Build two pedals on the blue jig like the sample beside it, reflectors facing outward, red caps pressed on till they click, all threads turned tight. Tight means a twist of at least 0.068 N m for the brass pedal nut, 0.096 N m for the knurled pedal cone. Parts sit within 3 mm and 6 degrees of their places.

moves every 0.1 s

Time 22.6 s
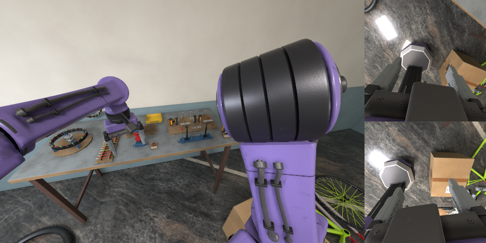C534 R567587351500600500584500554094e525514281 L451587333500600500584500554094e441529249 E467534

hold
Le496501501
Le489503501
Le483505502
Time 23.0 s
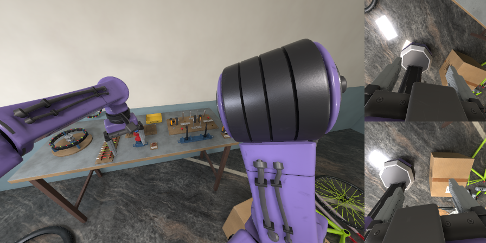C534 R567587351500600500584500554094e525514281 L451587333500600500584500554094e440529250 E467534

Le482506502
hold
hold
hold
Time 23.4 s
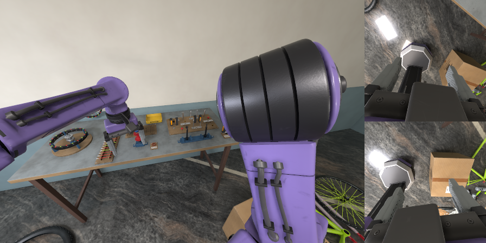C534 R567587351500600500584500554094e525514281 L451587333500600500584500554094e436531250 E467534

hold
hold
hold
B500500498
B500500489
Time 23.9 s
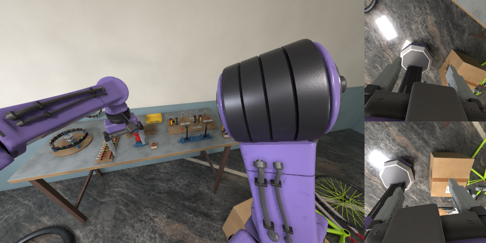C534 R567587351500600500584500554094e525514281 L451587333500600500584500554094e436531250 E467534

B500500473
R502500499 B500500456
L503499501 B500500443
B500500435
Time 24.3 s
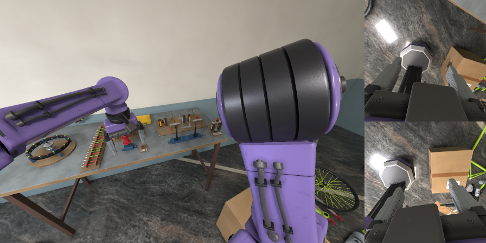C534 R568587351500600500584500554094e527514280 L451587333500600500584500554094e437531252 E467534

R502500499 L502500500 B500500431
B500500433
L500500499 B500500439
B500500450
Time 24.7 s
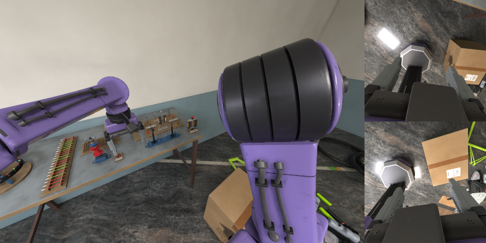C534 R568587350500600500584500554094e525514280 L451587333500600500584500554094e435531250 E467534

R499500500 B500500464
B500500481
R497499500 L497500499 B502500495
R496499500 B508500501
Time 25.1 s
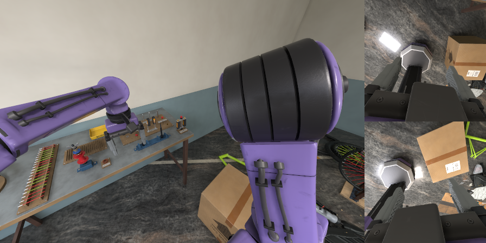C534 R568587350499600500584500554094e524514281 L451587333500600500584500554094e435531251 E467534

R497499501 B516500501
B525500501
B533500501
B541500500
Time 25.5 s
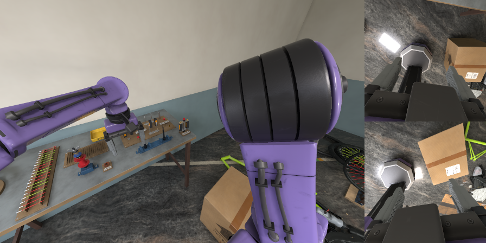C534 R567586351500600501584500554094e524514281 L451587333500600500584500554094e435531251 E467534

B548500500
B554500500
B559500501
B563500501
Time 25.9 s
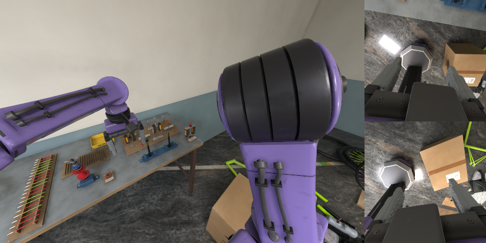C534 R567586351500600500584500554094e525514281 L451587333500600500584500554094e435531251 E467534

B566500501
B569500500
B570500500
B571500501
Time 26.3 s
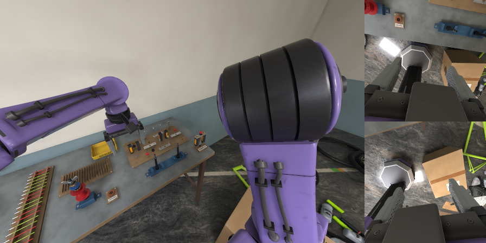C534 R567587351500600500584500554094e525514281 L451587333500600500584500554094e435531250 E467534

B570500501
B567500501
B564500500
B560500500
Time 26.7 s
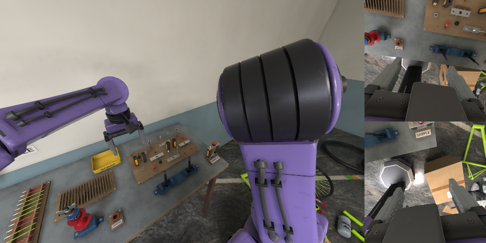C534 R567587351500600500584500554094e525514280 L451587333500600500584500554094e436531250 E467534

B555500500
B549500501
B543500501
B536500500
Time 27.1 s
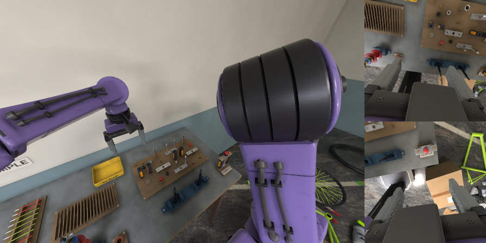C534 R568587351500600500584500554094e525514280 L451587333500600500584500554094e436531250 E467534

B528500500
B519500500
B510500500
hold
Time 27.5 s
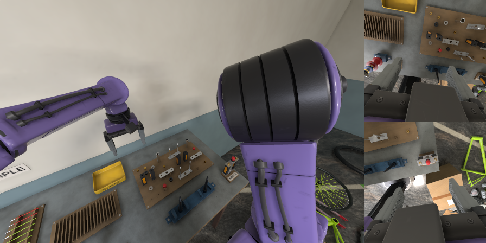C534 R568587350500600500584500554094e525514280 L451587333500600500584500554094e436531250 E467534

hold
hold
hold
hold
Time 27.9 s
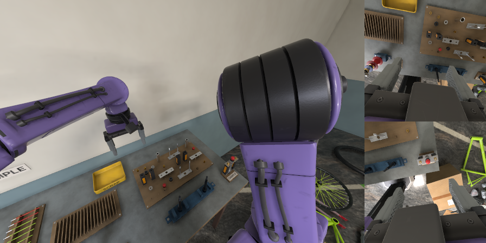C534 R567587351500600500584500554094e525514281 L451587333500600500584500554094e435531251 E467534

hold
hold
hold
E502507
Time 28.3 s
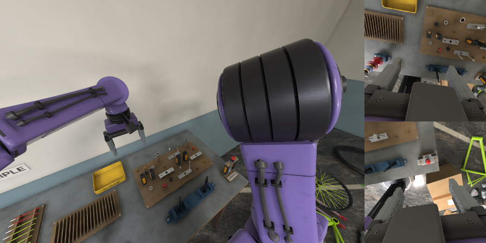C534 R567587351500600500584500554094e525514281 L451587333500600500584500554094e436531250 E467534

E508528
E516556
E522575
E521573
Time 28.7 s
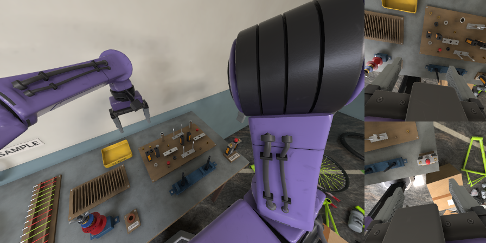C542 R572583349500600500586500551094e527511281 L455584336500600500586500551094e437528254 E469542

E515550
hold
hold
hold
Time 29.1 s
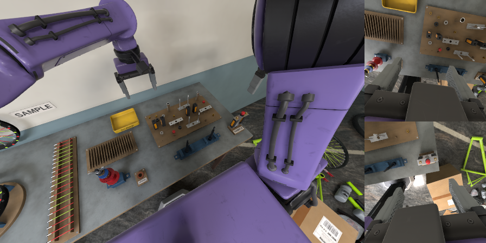C554 R580579347500600500589500545094e530506282 L462580342500600500589500545094e438523261 E473554

hold
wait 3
R499503499499500500500
R497510497495501500500e506499505
R494520495490501501500e513499510
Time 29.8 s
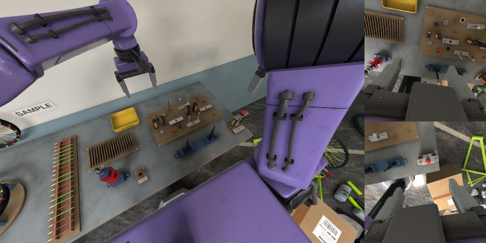C555 R580580347500600499589501545094e530506282 L462579342500600500589500545094e438523261 E473555

R491531492484501501500e521498515
R487541489479501500500e528499521
R482548486475500499500e535501526
R476551484474498498500e542503529
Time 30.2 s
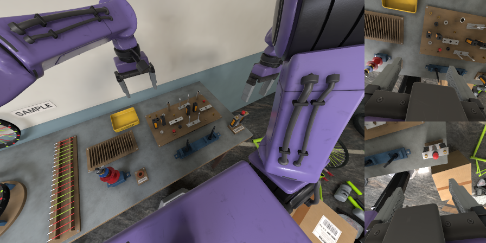C555 R576592344499598478590510543094e538506288 L462579342500600500589500545094e438523261 E473555

R471551484475495496500e549507531
R466548488478493494500e554511532
R461542493483490494500e558516532
R457535501491489494500e561521531
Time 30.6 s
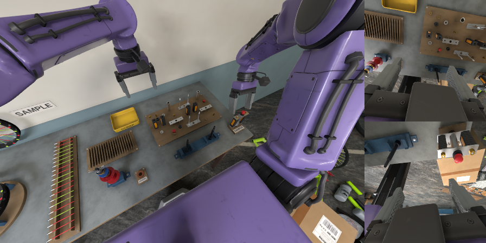C555 R568606340505589455588517544094e554509299 L462579342500600500589500545094e438523261 E473555

R453527510499490495500e562526527
R450517520508492497500e561530524
R449507528515495500500e559533520
R450496535521498503500e555535515
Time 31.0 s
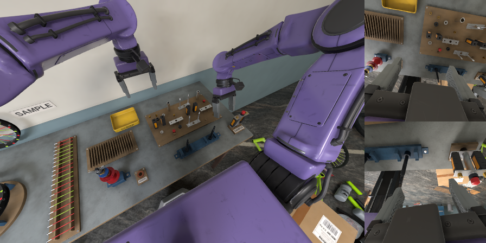C555 R551615344516589457583512554094e573517307 L462579342500600500589500545094e438523261 E473555

R454488539525501506500e551536512
R461482541526504508500e545536508
R468477540525507509500e539534506
R476476537522508509500e532530503
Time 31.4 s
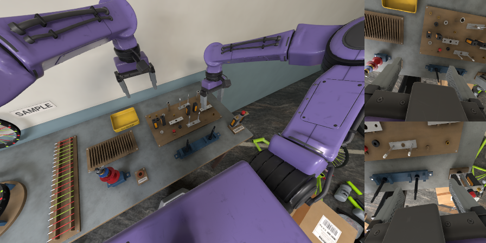C555 R539611355511597478583503555094e588529311 L462580342500600500589500545094e438523261 E473555

R483477531519508508500e525524501
R490481523514506506500e518518500
R494488514509504504500e511512500
hold
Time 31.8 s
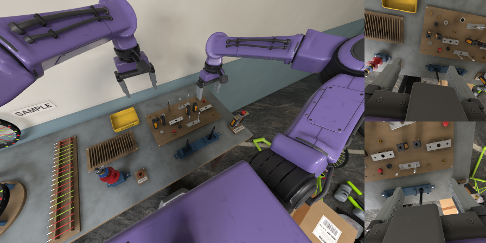C555 R533604365501600498588500548094e594535311 L462579342500600500589500545094e438523261 E473555

R499498503
hold
hold
hold
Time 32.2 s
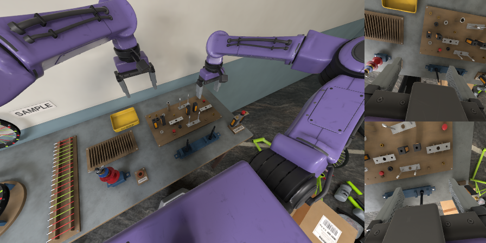C555 R533603366500600500588500547094e595536311 L462579342500600500589500545094e438523261 E473555

R494506495500500501488 L495500495
R488513490 L489500490
R478524482 L477500479
R471533477 L466500469
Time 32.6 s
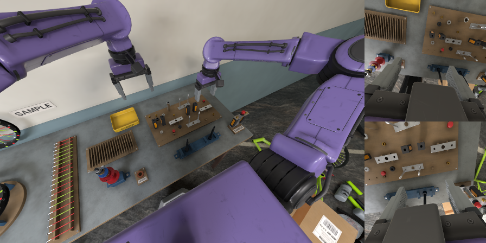C555 R529608363500600500588500547082e594535311 L458579338500600500589500545094e435521258 E473555

R468541474 L454499458
R470545475e481503516 L445499449e455475451
R478542481e485507515 L438499443e451479443
R486536488e489508513 L435500439e450485439
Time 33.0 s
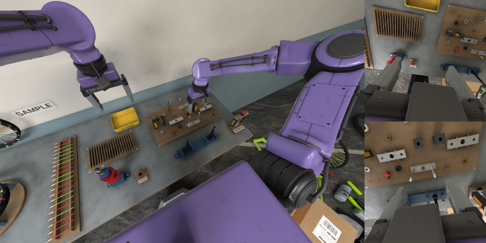C555 R520622356500600500588500547082e588536316 L441579322500600501589500545094e423513244 E473555

R493526494e493507509 L434500438e454492437
R498517497e496505506 L437500440e458498438
R500509499e498503503 L443500445e464503443
Re499502502 L451501453e466509451
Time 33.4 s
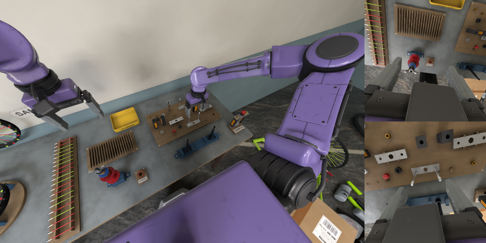C555 R519627355500600500588500547082e586538319 L421579304500600501589499545094e409511224 E473555

R500502500 L462501464e468514464
L473501475e472516475
L484500486e481512487
hold
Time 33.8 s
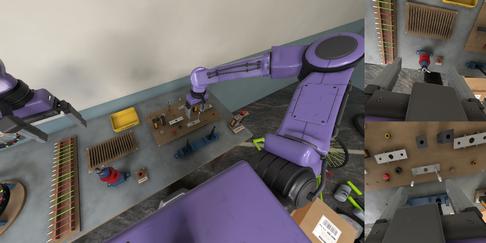C555 R519628355499600500588500547082e587538319 L413580297500600501589499545094e399515214 E473555

hold
hold
hold
hold
R500505502
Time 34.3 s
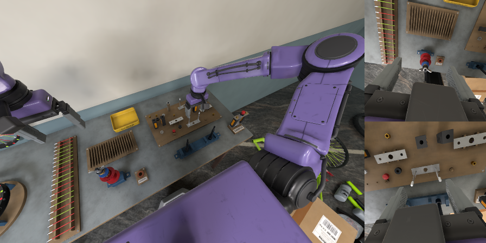C555 R519628355499600500588500547082e586538319 L412580296500600500589500545094e398516213 E473555

R499510504
R500516504
R500519503
R500517501
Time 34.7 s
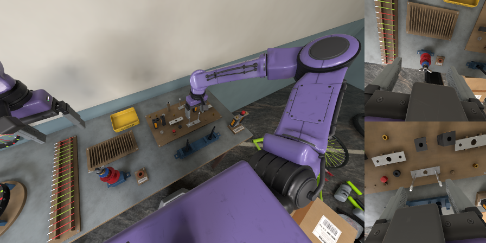C555 R519632356500600500588500547082e585539320 L412580296500600500589500545094e398516213 E473555

R500514501
R500508500500501500500
R500504500
hold
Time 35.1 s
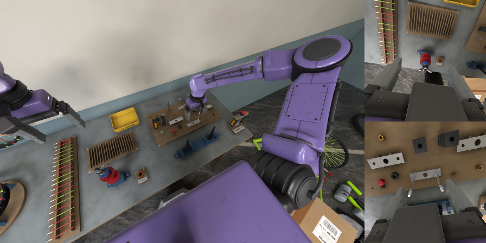C555 R519636356500600500588500547082e584540321 L412580296500600500589500545094e398516213 E473555

hold
hold
R500500500500500500480
hold
hold
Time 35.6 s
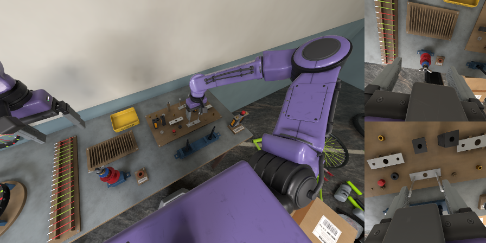C555 R519636356500600500589500547069e584540321 L412580296500600500589500545094e398516214 E473555

hold
R500494499e504501498
R499482498e506497495
R497467490500500500490e509490489
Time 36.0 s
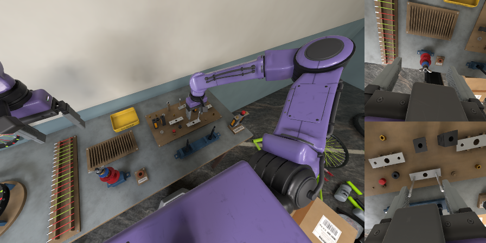C555 R519633356500600500588500547069e584540321 L412579296500600500589500545094e398516213 E473555

R494453478e511481482
R491447463e511476477
R487447449e509474475
R485451440
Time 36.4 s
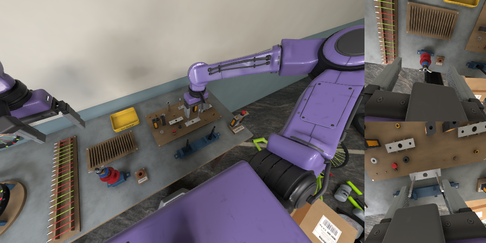C555 R516617344499600500589501546069e588533314 L412579296500600500589500545094e398516214 E473555

R484455434499499499500e506478477
R484458433e507488484
R484460433e507497492
R486467439e505502498
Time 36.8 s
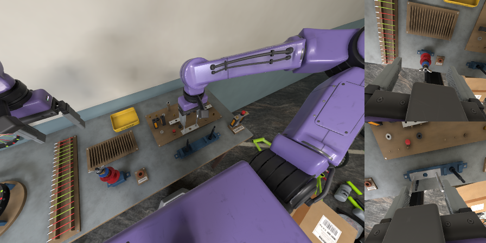C555 R510603323500600500588500547069e590528309 L412579296500600500589500545094e398516214 E473555

R488479449e501504503
R492492464e499504505
R495502479
R498506490
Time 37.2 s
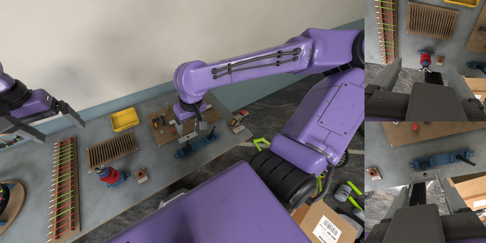C555 R508600312500600500588500547069e590529309 L412579296500600500589500545094e398516214 E473555

hold
hold
hold
hold
R499502500
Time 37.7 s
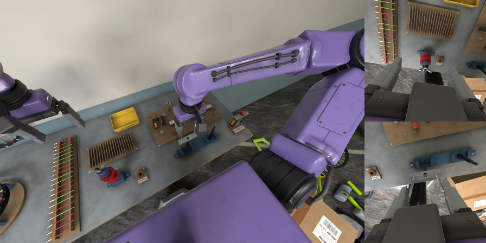C555 R508601312500600499588500547069e590529310 L412579296500600500589500545094e398516213 E473555

R499504500
R499509499
R500515499
R500525499
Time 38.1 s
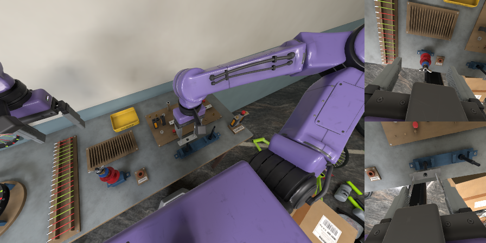C555 R507604312500600499588500547069e589529311 L412579296500600500589500545094e398516213 E473555

R500535500e494510514
R500542500
R500545500
R500546499500500501500
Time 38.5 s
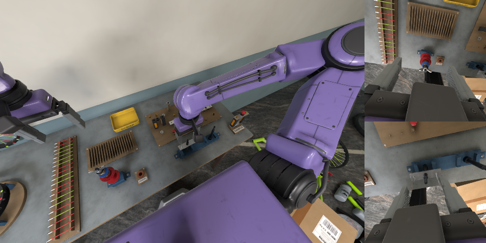C555 R507618312500600499588500547069e586532315 L412579296500600500589500545094e398516213 E473555

R500543499e488513516
R500535499e490512513
R500526499e492509510
R500515499
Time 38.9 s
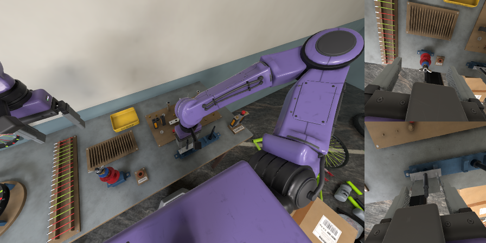C555 R507629312500600500588500547069e582536320 L412579296500600500589500545094e398516213 E473555

hold
R500502499
hold
hold
R500500500500500500513
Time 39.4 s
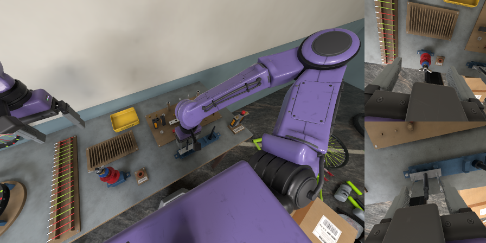C555 R507630312500600500588500547069e581536320 L412579296500600500589500545094e398516213 E473555

hold
hold
hold
R500498500
R500488501
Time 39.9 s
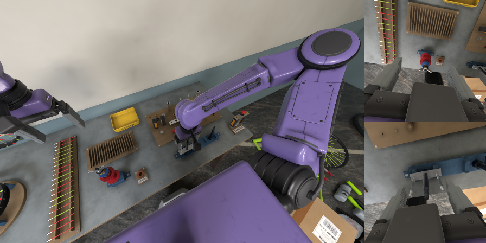C555 R507630312500600500588500547082e581536320 L412579296500600500589500545094e398516213 E473555

R500476506
R499465520e516496490
R499461537500499500500
R498470555
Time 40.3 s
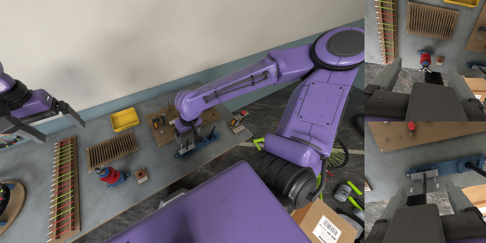C555 R507621317500600500588500547082e585535318 L412579296500600500589500545094e398516214 E473555

R498483569500498500500e501508505
R498496576500498500500e493512511
R498504580500497500500e487514515
R498508581e481514517
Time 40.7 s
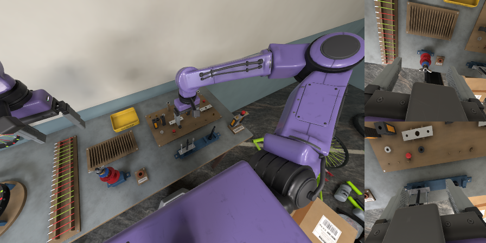C555 R506617336499600499587501549082e584538320 L412580296500600500589500545094e398516213 E473555

R498509581501498500500e476515519
R498510581501498500500e473515519
R497511581501498500500e468517520
R497511581501497500500e464519520
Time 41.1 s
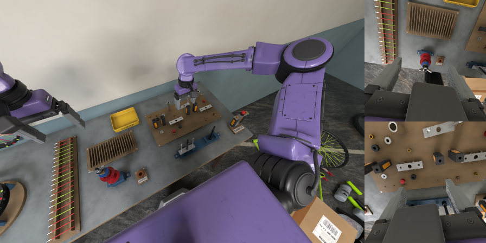C555 R506620365500600499586501551082e576543326 L412579296500600500589500545094e398516213 E473555

R497512578e461523520
R498516566502498500500
R498520551
R499519531502499500500
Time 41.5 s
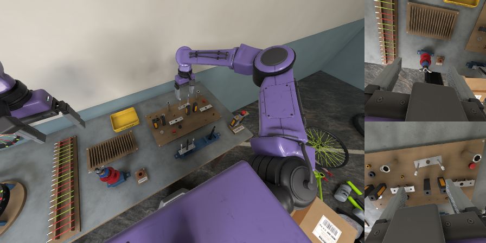C555 R505624387500600499585501553082e565550331 L412580296500600500589500545094e398516213 E473555

R499516516
R499510506
hold
hold
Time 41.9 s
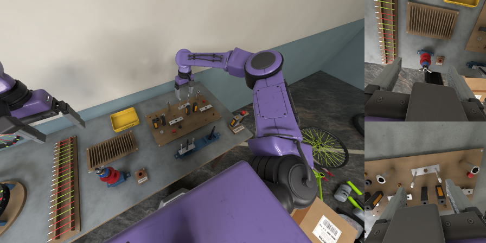C555 R505628391500600500584500554082e562553333 L412579296500600500589500545094e398516213 E473555

R500501500500500500500
hold
hold
R500509501500499500500
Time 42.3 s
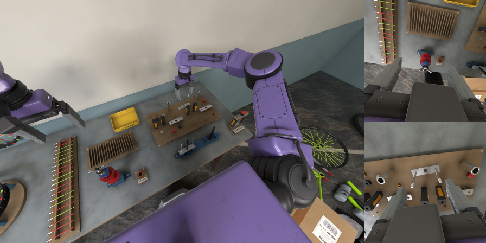C555 R505628391500600500584500554082e562553333 L412579296500600500589500545094e398516213 E473555

R500517502
R500522502500498500500
R500520501500499500500
R500514500
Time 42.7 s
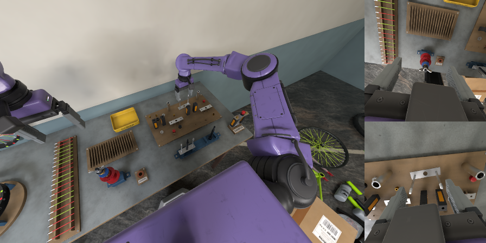C555 R505634391500600500583500555082e561555334 L412580296500600500589500545094e398516213 E473555

hold
hold
hold
hold
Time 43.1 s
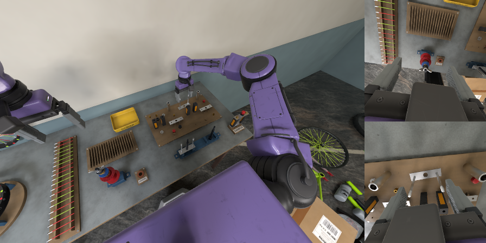C555 R505636391500600500583500555082e560556334 L412579296500600500589500545094e398516214 E473555

R501500500500500500480
hold
hold
R500499500
R500493500
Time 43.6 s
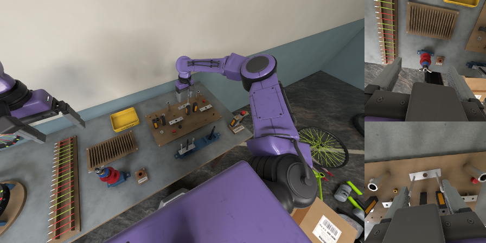C555 R505636391500600500583500555069e561556334 L412579296500600500589500545094e398516213 E473555

R500482499
R503466494500500500490e512485494
R508449486500501500500e522476490
R515440474500502500500e534470484
